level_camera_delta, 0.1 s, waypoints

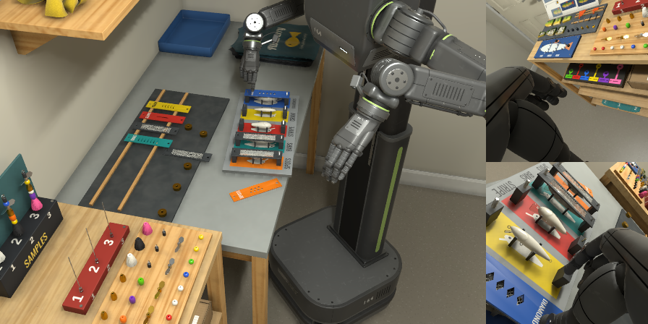R 15 1049 1565, -1 100 -2, -13 -2 -99, 31, tips 12 9 105, 13 69 105, 5 36 62, -8 34 55, -18 33 50. L 193 757 830, 0 100 0, 77 0 64, 81, tips 13 10 103, 18 -89 104, 3 -90 105, -11 -90 102, -24 -88 86. Base. Camera 1963, -1 67 74, 100 2 0

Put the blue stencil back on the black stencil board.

R544503504498498498501t500500500i500500500m500500500r500500499l501500499 L501500499 B500500500
